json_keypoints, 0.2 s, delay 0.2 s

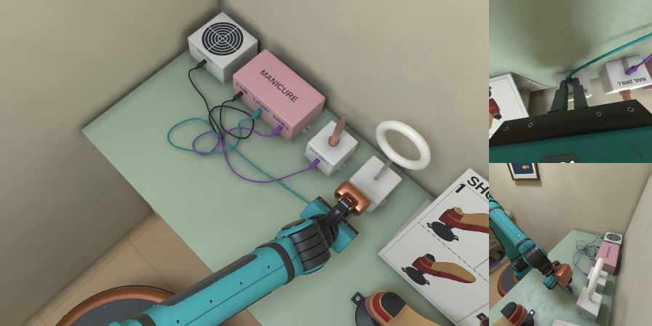R 680 166 907, 68 28 -68, -38 92 0, 11. Camera 369 -20 1844, 14 37 -92, 93 -36 0
{"arm": {"points": [598.2, 131.9, 988.1, 685.6, 151.8, 906.8, 673.7, 180.5, 906.9]}}

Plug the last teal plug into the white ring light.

{"arm": {"points": [602.5, 130.4, 986.6, 687.9, 155.8, 905.6, 680.1, 174.3, 905.6]}}
